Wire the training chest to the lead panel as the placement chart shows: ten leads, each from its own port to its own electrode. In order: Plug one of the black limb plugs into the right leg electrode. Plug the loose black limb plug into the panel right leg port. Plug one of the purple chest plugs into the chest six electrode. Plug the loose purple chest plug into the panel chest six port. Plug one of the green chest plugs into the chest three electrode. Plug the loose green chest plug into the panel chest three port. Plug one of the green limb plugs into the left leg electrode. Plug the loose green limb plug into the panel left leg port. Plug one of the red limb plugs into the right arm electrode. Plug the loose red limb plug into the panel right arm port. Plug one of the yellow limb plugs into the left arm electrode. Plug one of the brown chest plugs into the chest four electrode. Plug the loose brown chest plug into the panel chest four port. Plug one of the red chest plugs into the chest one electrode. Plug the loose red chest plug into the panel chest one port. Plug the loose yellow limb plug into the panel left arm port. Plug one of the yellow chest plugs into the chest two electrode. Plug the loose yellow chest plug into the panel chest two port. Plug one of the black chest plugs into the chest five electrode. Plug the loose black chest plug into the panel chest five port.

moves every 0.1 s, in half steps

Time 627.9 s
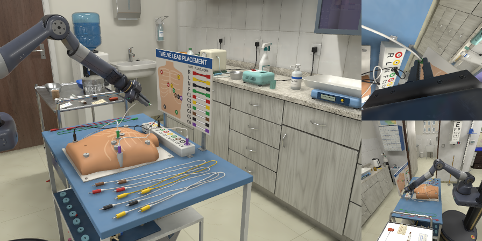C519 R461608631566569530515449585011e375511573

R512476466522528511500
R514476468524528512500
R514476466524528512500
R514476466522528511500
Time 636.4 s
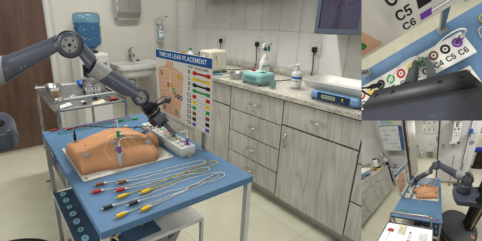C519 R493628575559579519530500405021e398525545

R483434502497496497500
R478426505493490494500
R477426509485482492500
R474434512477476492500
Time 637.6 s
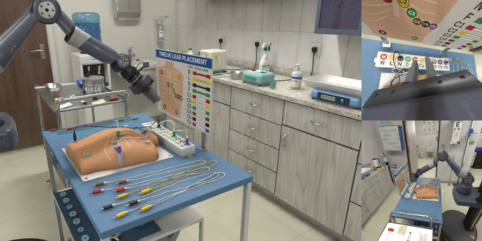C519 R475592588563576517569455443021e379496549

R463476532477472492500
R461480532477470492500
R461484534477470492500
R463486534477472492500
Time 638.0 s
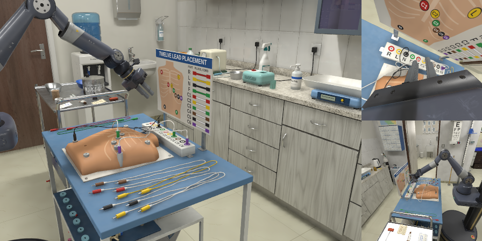C519 R468589595564575518575445465021e373492552

R465490535478472491500
R465494535478472491500
R463496536477470492500
R463496534477470492500
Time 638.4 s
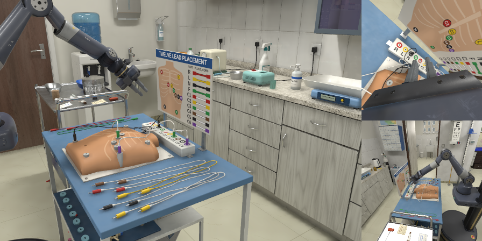C519 R459588604564574519576435496021e369490555

R465498535477470492500
R465502535477472492500
R465504533480472491500
R465506533480472491500
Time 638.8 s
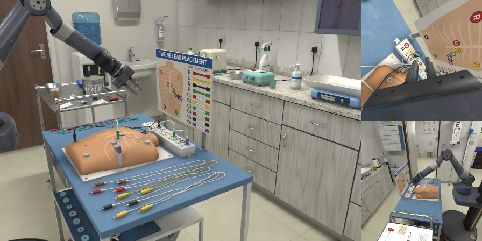C519 R452588611565573520571432520021e365489559

R465508533478470491500
R465508533478472491500
R465510533478472491500
R468512531478472491500
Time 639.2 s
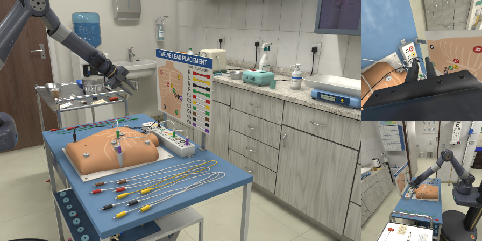C519 R444591619566572522556434550021e362489563

R468512531478470491500
R467512533480470491500
R467514533480470489500
R467518533478470489500
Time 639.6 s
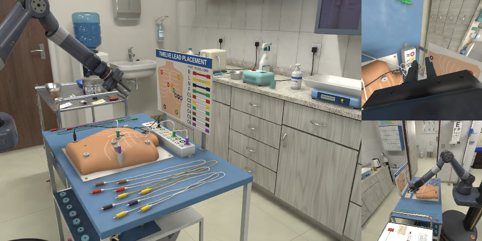C519 R437594627566571525538440571021e360491568

R468518531478472489500
R468518531478472489500
R468520529480470489500
R470522530480472489500
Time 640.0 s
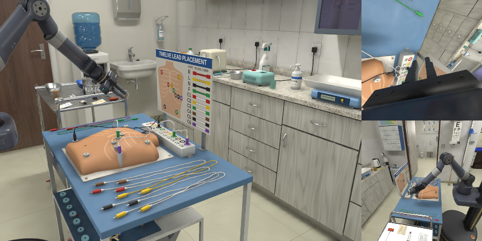C519 R431598633566570528518449584021e357494573

R470524532478472489500
R470524532478470489500
R470526530480470489500
R472528530480470487500
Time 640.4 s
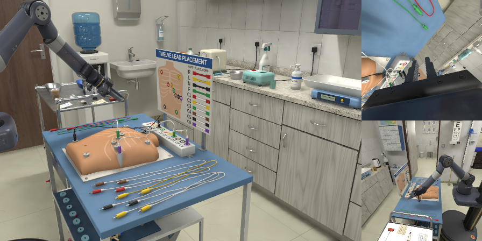C519 R425604641566569531495464593021e356498578

R470532532480470487500
R472532530480472487500
R472534530480472487500
R473538528480470487500
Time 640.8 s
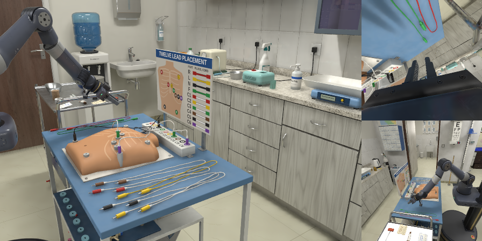C519 R418613649565567535468482593021e354504584

R475542529481470485500
R477546527480472487500
R480550524484476490500
R483550519489482493500
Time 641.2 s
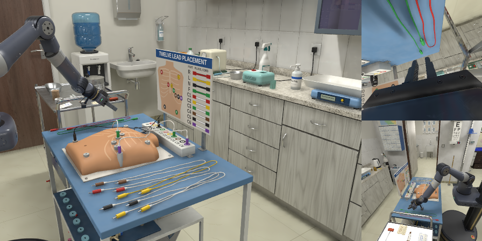C519 R413624655564567539450498586021e353513590

R491544510495492497500
R495532505498498500500
R498514500
R499502498
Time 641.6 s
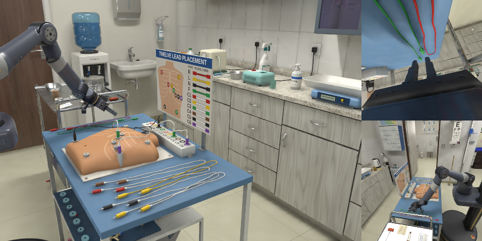C519 R412629656563567539448500585021e354519593

R500498498
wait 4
R501496496
hold
R499498496
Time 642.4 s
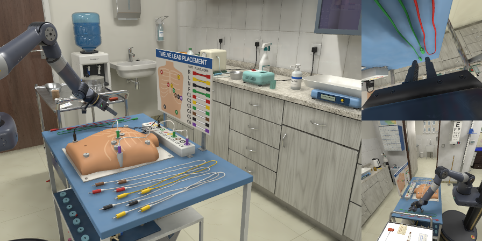C519 R413629656563567539448500585021e354519593

hold
hold
R513504507500500498497
R527512517501500496500
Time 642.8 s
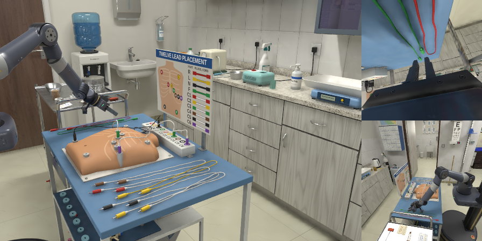C519 R414630658564566539448500585018e354520594

R534524522504500493500
R532530522506500491500
R521528513506500493500
R509522504
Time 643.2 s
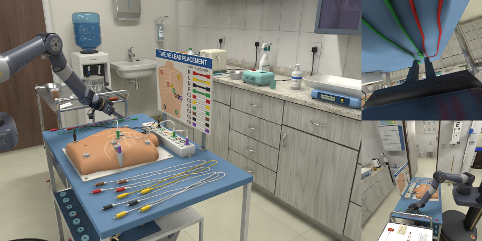C519 R420636662567562541448500585018e357530596

R500514498
R499508498
R501502496
hold
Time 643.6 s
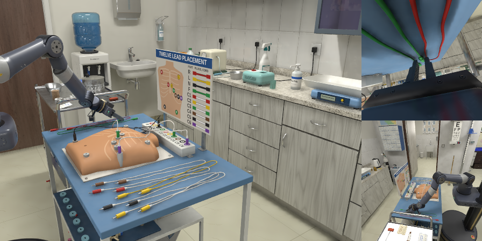C519 R420639662567562541448500585018e358532596

R501496494
R501498494
R501500494
R501504496
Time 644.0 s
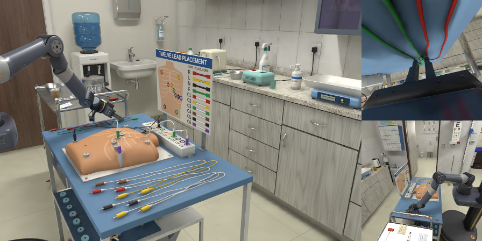C519 R421639661567562541448500585018e358532596

R500506498
R499506498500500500482
hold
R499504498
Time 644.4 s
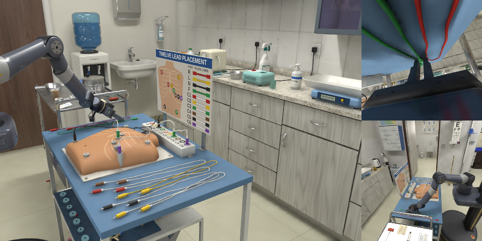C519 R421639661568561541448500585011e358533596

hold
hold
hold
hold
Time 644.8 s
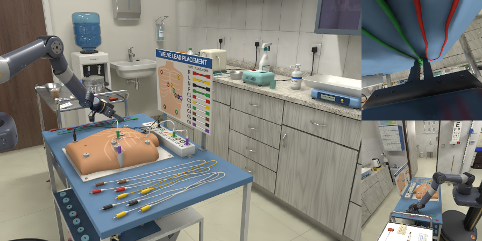C519 R421639661568561541448500585011e358533596

R499482496500500500500
R499458494502500500500
R500430490505504503500
R498416483509508506500
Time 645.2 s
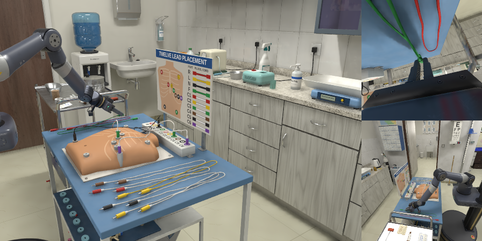C519 R421631660567561542449498586011e357525594

R497414477515514514500
R496420472520518521500
R496424466521522524500
R495430460521522524500
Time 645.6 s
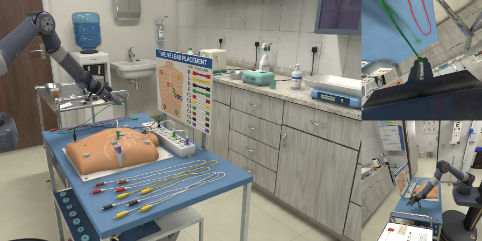C519 R420614655564565541462480590011e356508587

R496436456521522524500
R497442454521522524500
R495446452522522522500
R494450447522524522500
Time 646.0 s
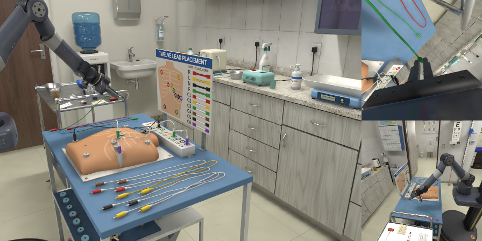C519 R419600644559569542485458589011e354495576

R495454443521524524500
R495460443519522523500
R495464443520524521500
R495468443520524521500
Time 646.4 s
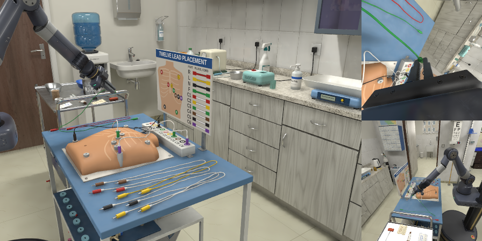C519 R418591632555572543510444582011e352485566

R494472441522524522500
R494476441520526519500
R494478441520526519500
R494480439520526519500
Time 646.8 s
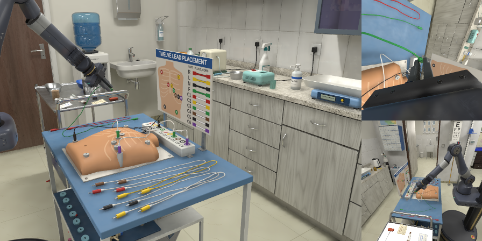C519 R417586619552573544534435568011e350478556

R496482439520526519500
R496486441520526519500
R496488441521526517500
R496490441521528517500
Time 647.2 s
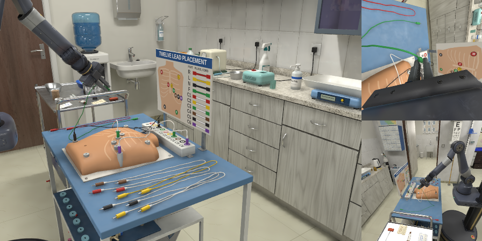C519 R416583606551573545555432549011e347473547

R493492443519528517500
R495492443519528517500
R495494443519528515500
R495498443519528515500
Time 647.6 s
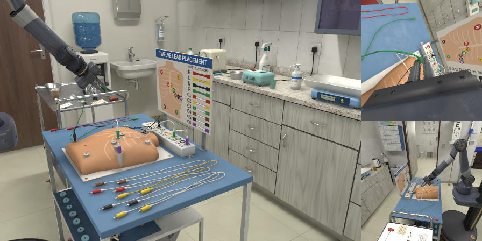C519 R415582594552573545571434525011e345470540

R495498443521530515500
R495500443519530515500
R495500443520530513500
R495502443520530513500
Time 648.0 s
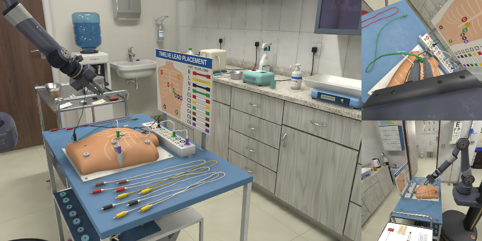C519 R414582582554571544581441497011e343468535

R497504446518530512500
R497506446518530512500
R495506443518532511500
R495506445518532511500
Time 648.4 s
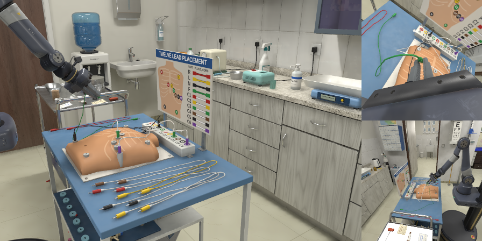C519 R413583571557571542582449474011e342467531

R495508445518532511500
R497510446518532511500
R497512446516534510500
R495514445516534510500
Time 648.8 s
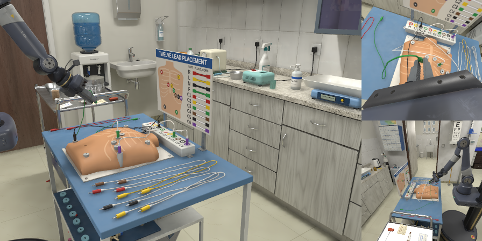C519 R412586558562570535574463445011e343467528

R497514446517534508500
R497516444517534508500
R497518444515534508500
R495520445515534508500
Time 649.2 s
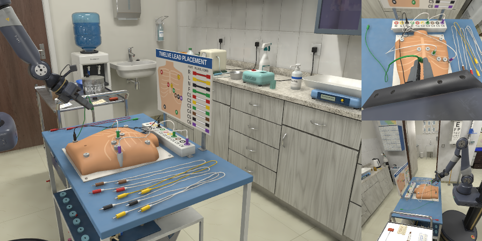C519 R411589548565570529561473426011e346468525

R495522445515534508500
R497524446515534508500
R497526446513536507500
R497530446513536507500
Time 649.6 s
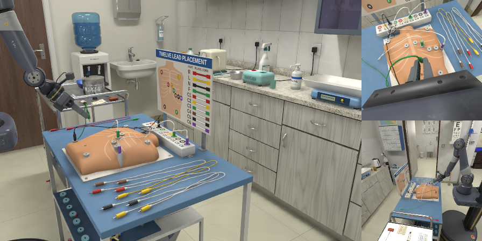C519 R410594536568571519541486410011e352470523

R497534446511536507500
R497536446511536507500
R496542448510536509500
R498548450510536509500
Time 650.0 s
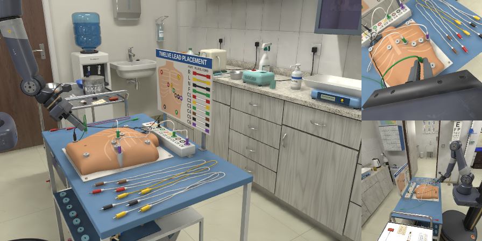C519 R410602524567574507515495401011e361475520

R501552455508530508500
R503554464504522507500
R503546478502512507500
R500536490501506506500
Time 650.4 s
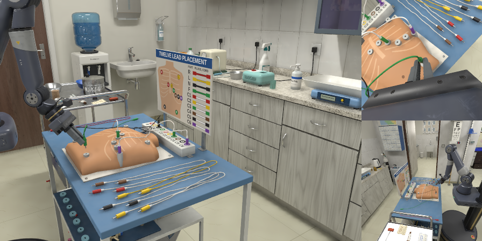C519 R410615516563578499498500400011e374484517

R499518496499502504500
hold
R500500500
hold
hold
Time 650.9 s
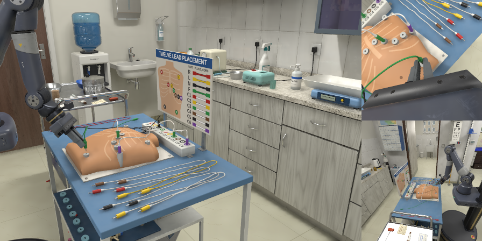C519 R410616516562579498497500400011e376486517

R497504503
R494510507
R497512505
R498512501
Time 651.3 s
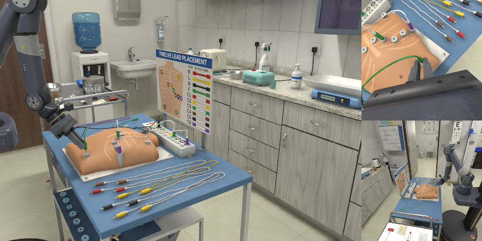C519 R410618517562579498497500400011e378488518

R500510500
R502508500
R502508500
R500506500
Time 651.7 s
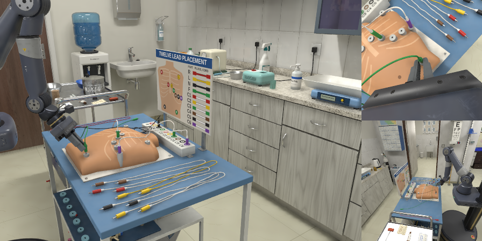C519 R410620517562579498497500400011e381490519

R500504500
hold
hold
hold
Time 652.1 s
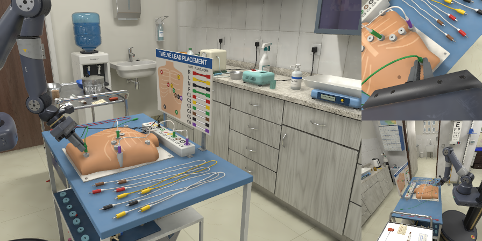C519 R410621517562579498497500400011e381490519

hold
R500510500
R499520498
R499522498
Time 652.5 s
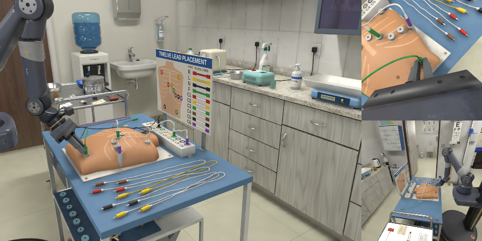C519 R410622517562578498497500400011e383493518

R498520500
hold
R498514500
R498506500
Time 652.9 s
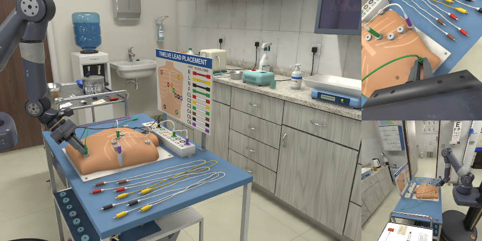C519 R410623517564577498497500400011e384494518

R498498500
R498496500
hold
hold
